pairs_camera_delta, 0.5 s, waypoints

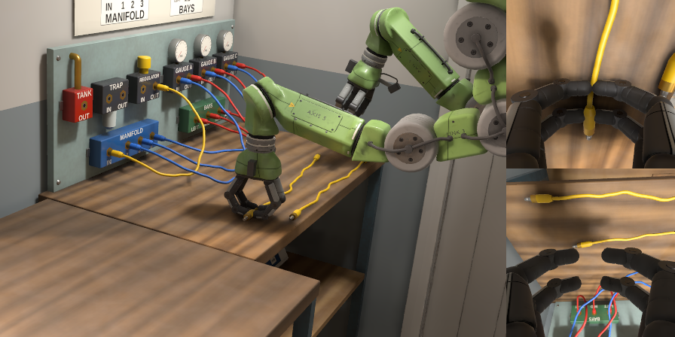R 238 -134 1850, -35 83 43, -45 25 -85, 23, tips 19 -19 131, 18 19 131, -18 19 130, -18 -19 131. L 2 100 1541, -8 94 32, 93 19 -31, 0, tips 19 9 129, 18 -7 129, -18 -12 129, -18 11 128. Base. Camera 589, 9 -94 -32

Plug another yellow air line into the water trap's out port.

R: position x=+0 y=+0 z=+0 grip=+1 thumb thumb_x=+0 thumb_y=-1 thumb_z=+0 index index_x=+0 index_y=+1 index_z=+0 middle middle_x=+0 middle_y=+0 middle_z=+0 ring ring_x=+0 ring_y=+0 ring_z=+0 | L: position x=+5 y=-59 z=-20 rotation rx=+0.0 ry=+0.0 rz=+0.0 thumb thumb_x=+0 thumb_y=-19 thumb_z=-14 index index_x=+0 index_y=+28 index_z=-23 middle middle_x=+0 middle_y=+27 middle_z=-21 ring ring_x=+0 ring_y=-26 ring_z=-19
